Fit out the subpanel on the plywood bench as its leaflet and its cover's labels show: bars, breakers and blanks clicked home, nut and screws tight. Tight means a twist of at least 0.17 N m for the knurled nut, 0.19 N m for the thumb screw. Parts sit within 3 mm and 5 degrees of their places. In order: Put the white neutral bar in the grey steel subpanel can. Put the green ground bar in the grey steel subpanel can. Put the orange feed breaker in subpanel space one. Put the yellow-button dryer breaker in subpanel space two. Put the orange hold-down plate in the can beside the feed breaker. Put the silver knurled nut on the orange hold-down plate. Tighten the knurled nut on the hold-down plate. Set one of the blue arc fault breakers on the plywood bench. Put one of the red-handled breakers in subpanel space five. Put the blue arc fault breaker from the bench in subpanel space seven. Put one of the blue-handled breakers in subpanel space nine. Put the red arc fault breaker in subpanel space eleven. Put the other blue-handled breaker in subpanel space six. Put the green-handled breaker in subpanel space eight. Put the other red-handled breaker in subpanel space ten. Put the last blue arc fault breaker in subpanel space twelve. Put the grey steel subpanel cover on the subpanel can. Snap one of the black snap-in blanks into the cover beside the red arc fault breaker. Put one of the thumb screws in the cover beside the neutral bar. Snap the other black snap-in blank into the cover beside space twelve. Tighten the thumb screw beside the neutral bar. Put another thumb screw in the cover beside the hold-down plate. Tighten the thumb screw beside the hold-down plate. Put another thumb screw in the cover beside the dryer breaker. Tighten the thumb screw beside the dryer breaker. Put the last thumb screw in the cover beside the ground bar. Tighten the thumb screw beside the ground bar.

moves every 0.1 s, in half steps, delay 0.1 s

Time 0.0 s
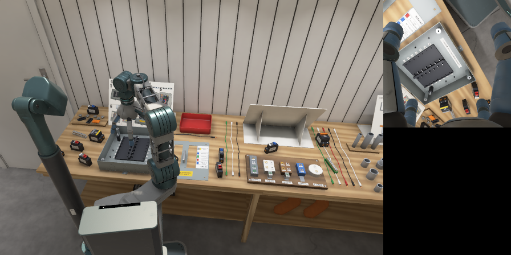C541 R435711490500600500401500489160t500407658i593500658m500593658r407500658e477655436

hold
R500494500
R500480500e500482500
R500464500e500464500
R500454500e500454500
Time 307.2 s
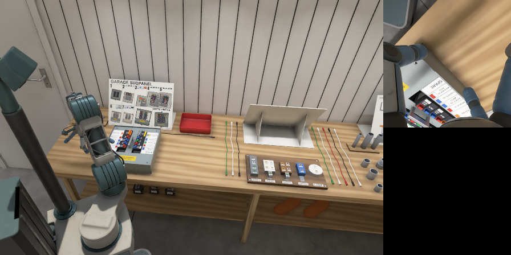C541 R361752504501600501500499600086t500447658i624500638m500553657r376500638e396655449

B430498516
B430498515
B431499515
B432499515
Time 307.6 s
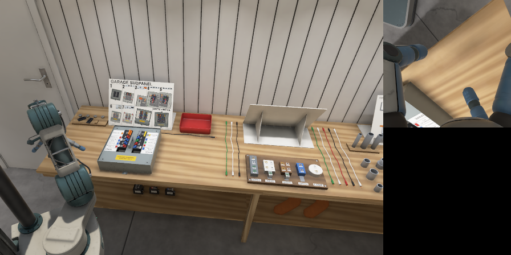C541 R327752487502600501495499600086t500447658i624500638m500553657r376500638e365655435

B434499515
B438499515
B443499514
B448499512
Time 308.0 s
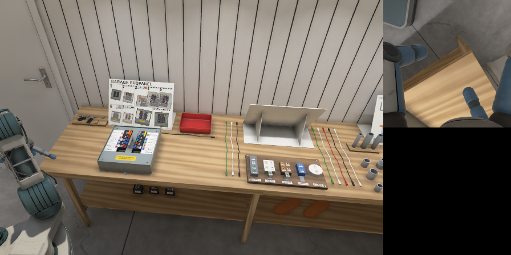C541 R297752471502600501490499600086t500447658i624500638m500553657r376500638e337655421

B453499510
B460499509
B467499507
B474499504
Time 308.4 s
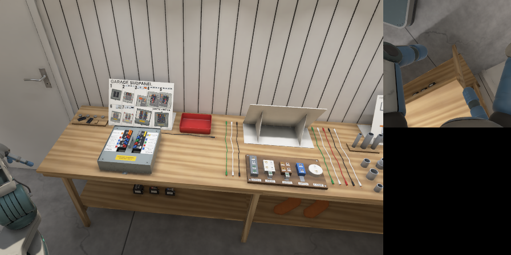C541 R278752460502600501487499599086t500447658i624500638m500553657r376500638e319655411

B482499502
B490500501
B497500503
B499500512
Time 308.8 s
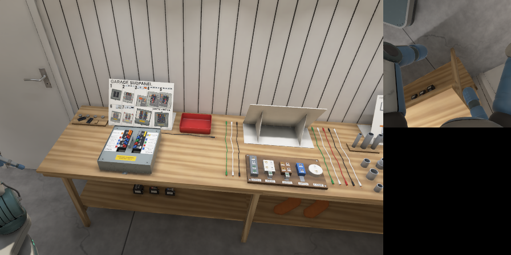C541 R273752457502600501487499599086t500447658i624500638m500553657r376500638e315655408

B498499526
B496499540
R495498496 B495499551
B494499559
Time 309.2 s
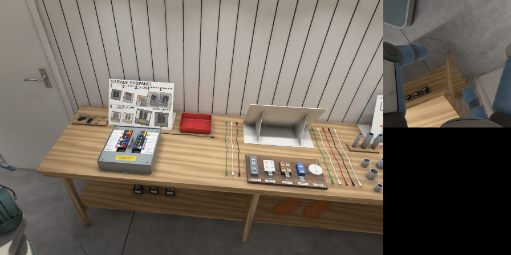C541 R258752449501600501476499597086t500447658i624500638m500553657r376500638e305655405

R498500499 B493499566
B492499570
B492499573
B492499572
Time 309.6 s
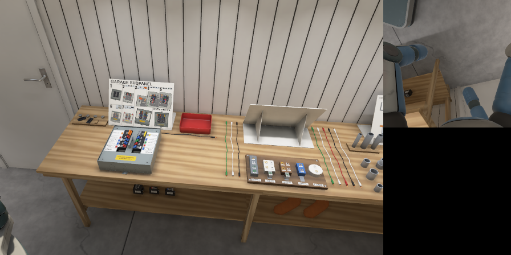C541 R232752429501600501456499590086t500447658i624500638m500553657r376500638e287655396

B493499569
B493499564
B494499557
B495499547
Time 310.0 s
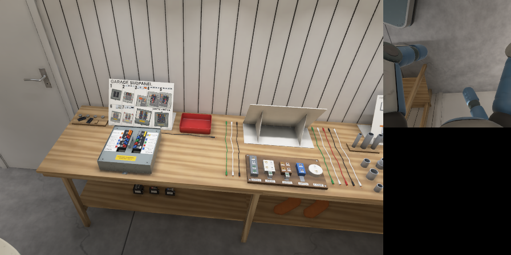C541 R212752406501600502439499579086t500447658i624500638m500553657r376500638e273655385

B496499535
B498499523
R503500502 B500499510
B505499504
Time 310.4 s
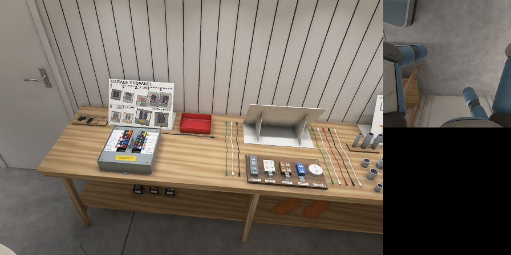C541 R206752397501600502433499574086t500447658i624500638m500553657r376500638e268655380

B513499505
B522499512
B532500520
B541501526
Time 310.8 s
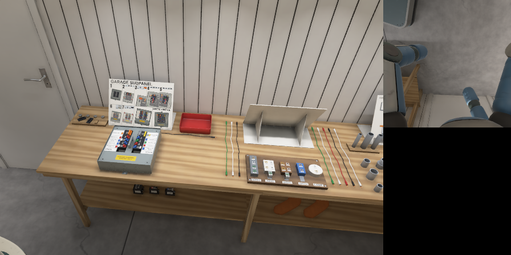C541 R208752404501600502432499573086t500447658i624500638m500553657r376500638e271655388

B548501529
B554502530
B560502533
B564503533
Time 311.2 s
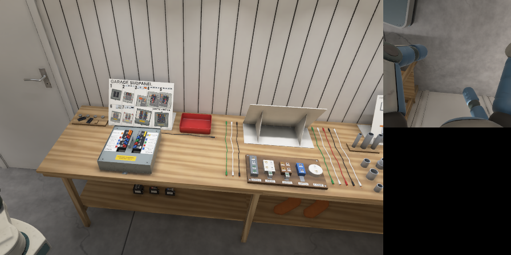C541 R211752417501600502427499568086t500447658i624500638m500553657r376500638e274655406

B566503533
B567503532
B567503531
B566503530
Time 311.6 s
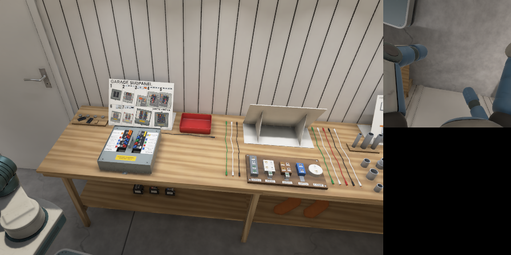C541 R213752434500600502421499561086t500447658i624500638m500553657r376500638e277655429

B562503527
B557503524
B551502520
B545502516
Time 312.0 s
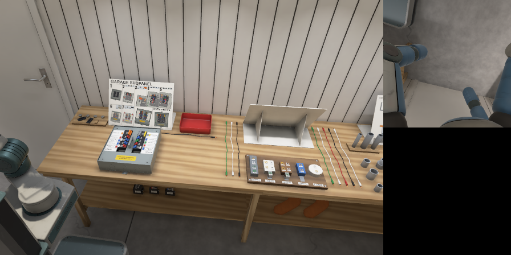C541 R213752449500600502416499554086t500447658i624500638m500553657r376500638e277655449

B537502513
B527501510
B517501504
B508501501
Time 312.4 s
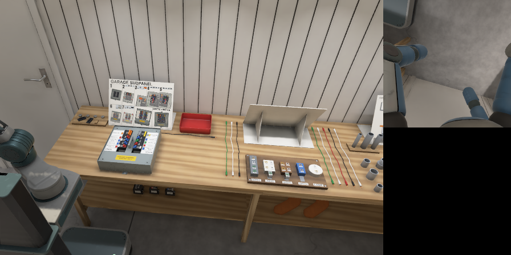C541 R213752457500600502414499551086t500447658i624500638m500553657r376500638e277655460

hold
hold
hold
hold
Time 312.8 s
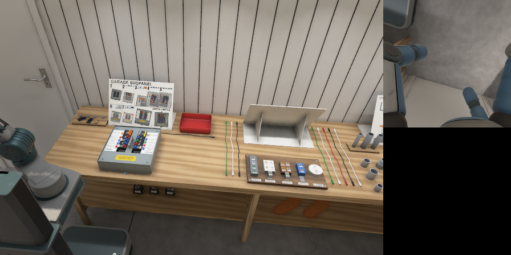C541 R213752458500600502414499551086t500447658i624500638m500553657r376500638e277655460

R531502535500510500500t500510500m500491500 B500500500
R562502567500518500500t500512500m500488500
R577500587500522500500t500513500m500488500
R575502583498522499500t500513500m500488500
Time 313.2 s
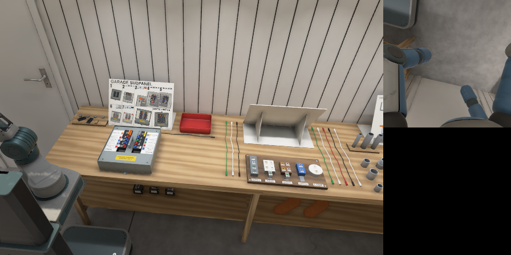C541 R223752470500600502420499560065t500459658i624500638m500543658r376500638e286652466

R573504581498522499500t500512500m500488500
R575504583498522499500t500506500m500490500
R575504583500522497500t500504500m500495500
R573504581501522498500t500504499m500496499
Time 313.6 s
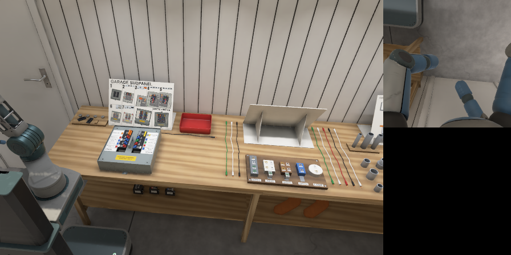C541 R239753487501600501431500572043t500469658i624500638m500531658r376500638e298649474

R573502581501522498500t500508497i498500502m500490496r502500502
R575502583498522499500t500500499i500500499m500499500r500500499
R573504581498522499500t500497501
R573504581501522498500i501500499
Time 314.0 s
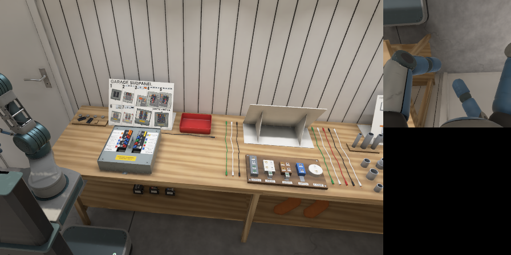C541 R255754505501600500444501583036t500472657i624500639m500528657r377500639e308647481

R573502581501522498500
R575504583501522498500
R574504584500522497500
R573504581500522497500
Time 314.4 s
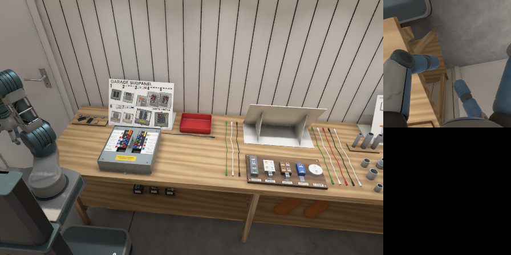C541 R271755522502600500458501591040t500470658i624500638m500529657r376500638e316647487

R573504581501522498500
R575504583501522498500
R575504583501522498500
R573504581501522498500
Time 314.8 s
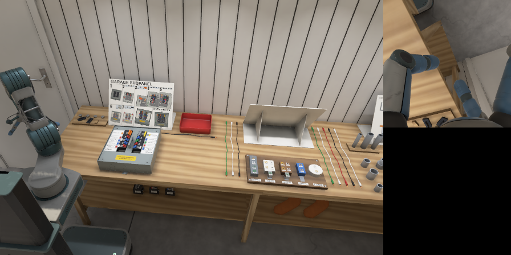C541 R287756540503600499473501596040t500470658i624500638m500529657r376500638e322649495

R573504581501522498500
R573502581503522500500
R575504583503524500500
R575504583501522498500
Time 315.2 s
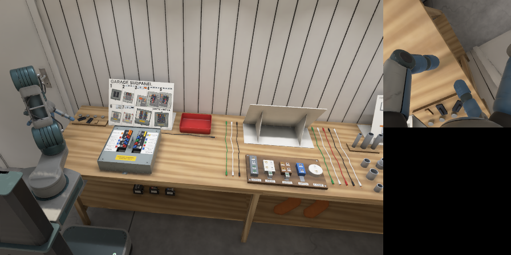C541 R303756558504600499490501600040t500470658i624500638m500529657r376500638e327652504

R572504583501522498500
R572504583501522498500
R573504581501522498500
R575504580503522500500
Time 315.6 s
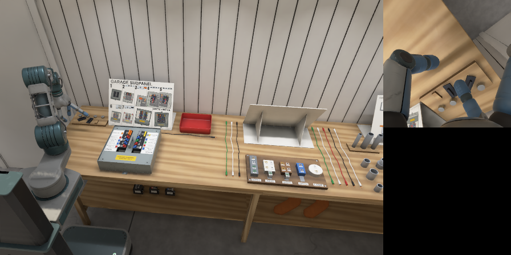C541 R319757575504600498506501600040t500470658i624500638m500529657r376500638e333657516

R573504581503522500500
R572506580501522498500
R559516565501518498500
R541530545503512500500
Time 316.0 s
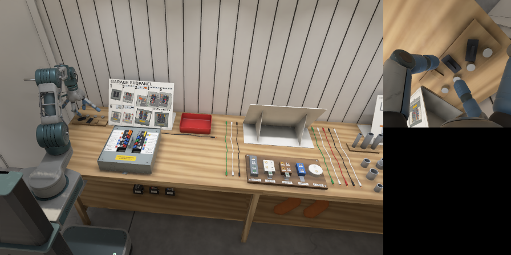C541 R333759591505600498522501598040t500470658i624500638m500529657r376500638e338666527

R520548523503506500500
R508558509
R499540502
R498512499
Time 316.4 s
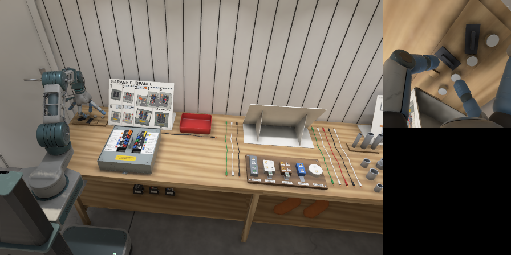C541 R336769595505600498525501597040t500470658i624500638m500529657r376500638e339672532

hold
hold
R500526500
R501548498501498498500
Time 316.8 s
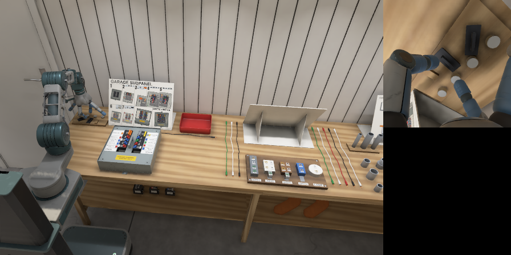C541 R336771594505600499524500597040t500470658i624500638m500529657r376500638e339672532

R500550500
R500536500
R500518500
hold
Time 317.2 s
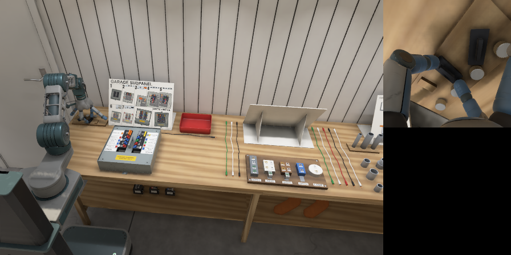C541 R336779595505600499524500597040t500470658i624500638m500529657r376500638e339676534

R500502500
Rt500505500m500495500
hold
Rt500506500
Rt500506500m500495500
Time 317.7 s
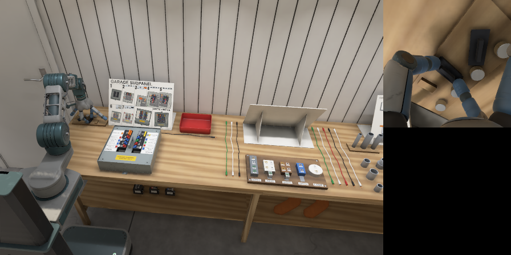C541 R336778594505600499524500597034t500474658i624500638m500527658r376500638e339676534

Rt500502499m500497499
Rt500504498i497500503m500493497r502500502
Ri494500505r505500504
Ri494500505r506500505
Ri494500505r506500505
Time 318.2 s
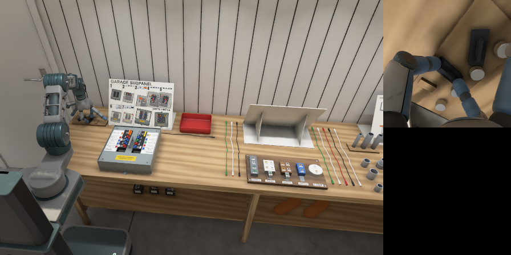C541 R336778594505600499524500597034t500474658i619500642m500527658r380500642e339676534

Ri493500505r507500505
R500502500i493500505r507500505
R500496500
R502484501i496500503r505500503
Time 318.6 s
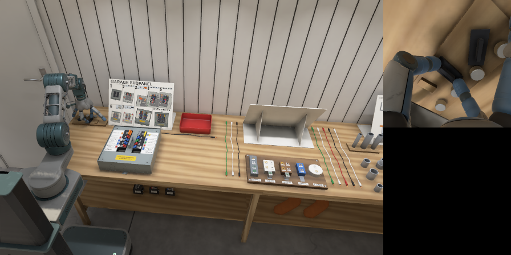C541 R336778595505600499524500597034t500474658i612500647m500527658r387500647e339675534

R500470500
R501458498
R500446500
R500452500
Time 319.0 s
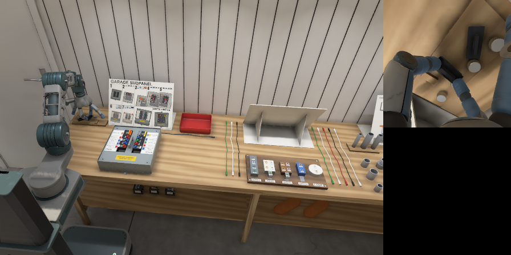C541 R336770595505600499524499597034t500474658i610500649m500527658r391500649e339671531

R500474500
hold
hold
hold
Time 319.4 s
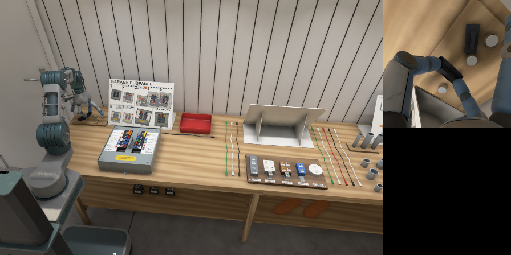C541 R336767595505600499524500597034t500474658i610500649m500527658r391500649e339670530

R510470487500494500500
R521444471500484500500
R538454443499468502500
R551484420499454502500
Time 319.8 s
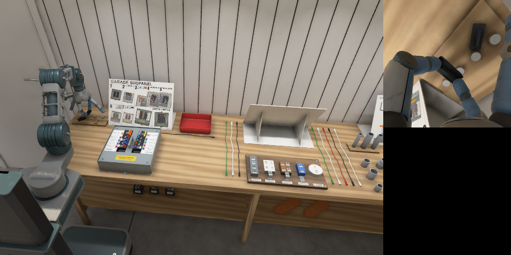C541 R340759588505600500511499599034t500474658i610500649m500527658r391500649e343663524

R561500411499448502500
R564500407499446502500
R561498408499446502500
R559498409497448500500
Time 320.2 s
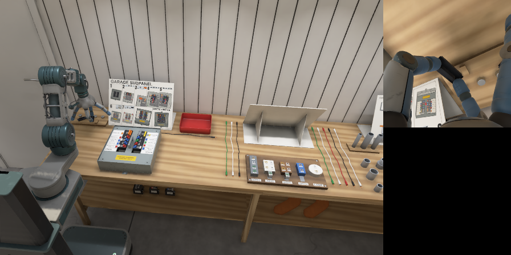C541 R353759569504600502471499596028t500476657i610500649m500524657r391500649e353652508

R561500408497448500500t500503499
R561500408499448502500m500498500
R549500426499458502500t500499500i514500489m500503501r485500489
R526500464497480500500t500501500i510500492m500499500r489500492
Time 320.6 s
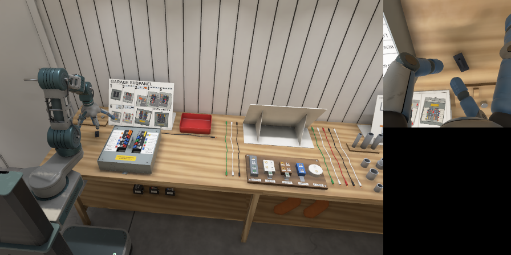C541 R366759550502600504439498579023t500479656i612500648m500521656r388500647e361647493

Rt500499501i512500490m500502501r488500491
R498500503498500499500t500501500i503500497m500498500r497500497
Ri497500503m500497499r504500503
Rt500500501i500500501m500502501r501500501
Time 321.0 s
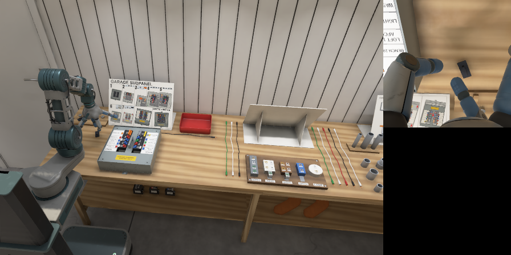C541 R366759549502600503437499578022t500479657i621500641m500520656r379500641e362647493

Rt500501500i502500498m500500501r497500498
Rt500502499i499500500m500498499r501500501
R494500508500506500500t500491500i503500497m500509501r497500497
R474498538501528498500t500490501m500510501
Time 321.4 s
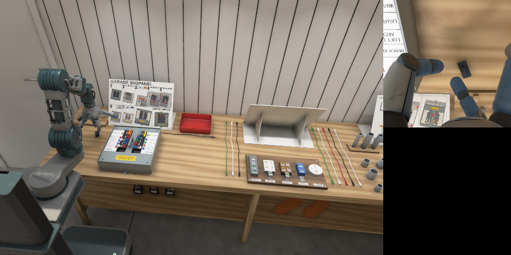C541 R366759550503600503439499579024t500478656i621500641m500521656r379500641e361647493

R457500563500546497500
R456506565500550497500
R466518549501542498500
R481534531503522500500
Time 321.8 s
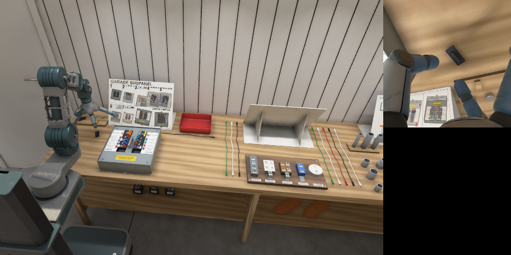C541 R358760562505600501468501595041t500470658i624500638m500530658r376500638e354651505

R489548517
R495554506
R499550502500500500500
R500528500
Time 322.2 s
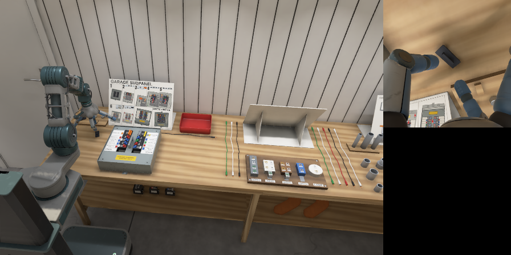C541 R356771564505600501471500596042t500470658i624500638m500530658r376500638e353655513

R500508500
hold
hold
R500524500
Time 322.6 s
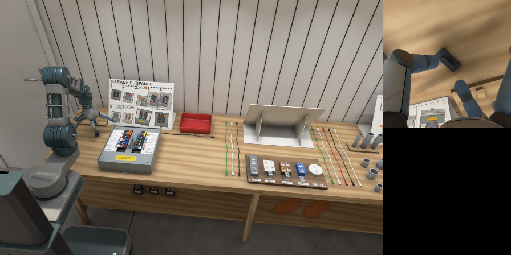C541 R356772564505600501471500596042t500470658i624500638m500530658r376500638e353655513

R500546497503500500500
R498550499
R500536500
R500520500
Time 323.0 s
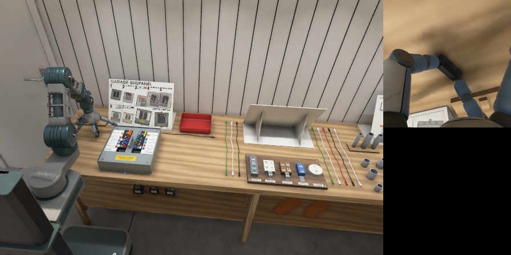C541 R356781564505600502471499596042t500470658i624500638m500530658r376500638e353659519

hold
hold
Rt500505500m500495500
hold
Rt500505500m500495500
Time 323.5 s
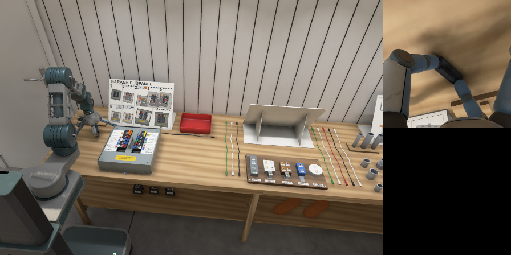C541 R356782564505600502471499596039t500471658i624500638m500529658r376500638e353659519

Rt500506500m500495500
Rt500506500m500499500
Rt500502499m500497499
Rt500504498i497500503m500492497r503500503
Ri494500505m500492497r505500504
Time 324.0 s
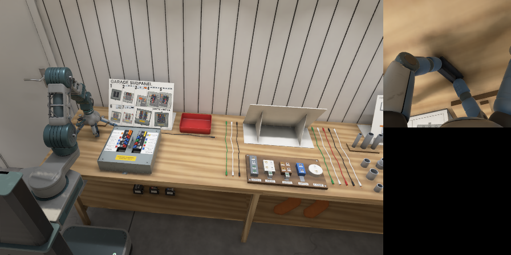C541 R356781564505600502471499596034t500474658i624500638m500528658r376500638e353659519

Rt500504498i493500506r506500505
Ri493500505r507500505
Ri493500505r505500504
Ri493500505r505500504
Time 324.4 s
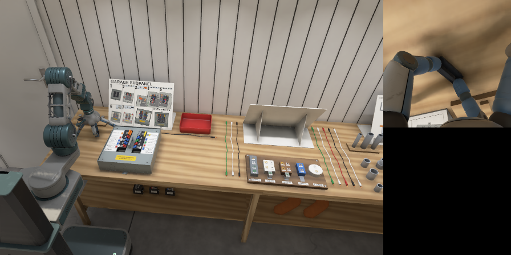C541 R356782564505600503471499596034t500474658i616500644m500527658r383500644e353659519

R500502500
R500498500i496500503r505500503
R500490500r505500503
R501476498
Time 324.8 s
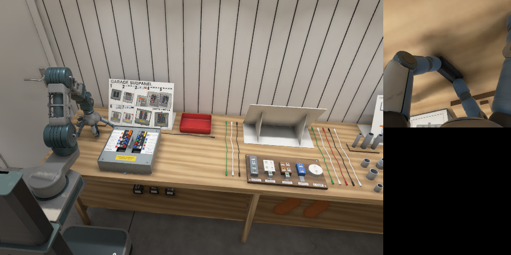C541 R356781564505600502471499596034t500474658i610500649m500527658r388500647e353659518

R501464498
R500452500
R499446502
R500462500
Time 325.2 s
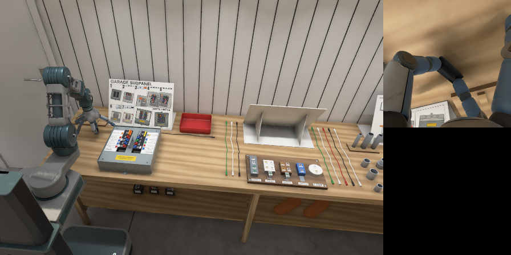C541 R356773564505600503471499596034t500474658i609500649m500527658r391500649e353655512

R500486500
hold
hold
hold
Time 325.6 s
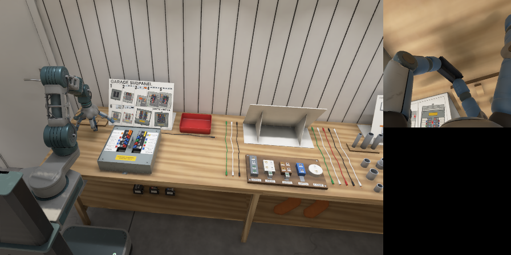C541 R356769564505600502471499596034t500474658i609500649m500527658r391500649e353654511

hold
R505462494500498500500
R512430484499492502500
R532440457499474502500
